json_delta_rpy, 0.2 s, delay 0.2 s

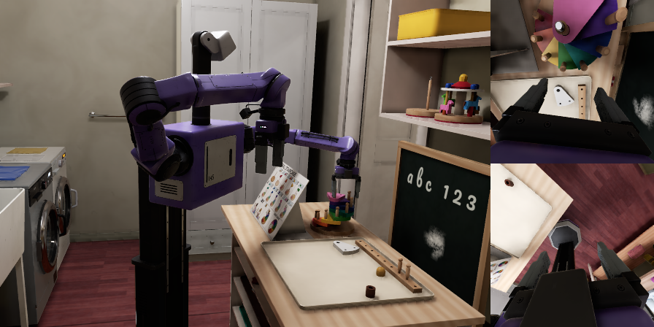R 385 -175 1258, 0 0 -100, 0 -100 0, 94. L 392 616 991, 3 -6 -100, 90 43 0, 89. Base. Camera 865 -1234 1505, -45 87 -21, 88 47 3

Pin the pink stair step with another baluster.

{"left": {"position": {"x": 36.6, "y": -25.0, "z": -10.8}, "rotation": {"roll": 0.8, "pitch": 0.3, "yaw": -0.6}, "grip": 0.45}}
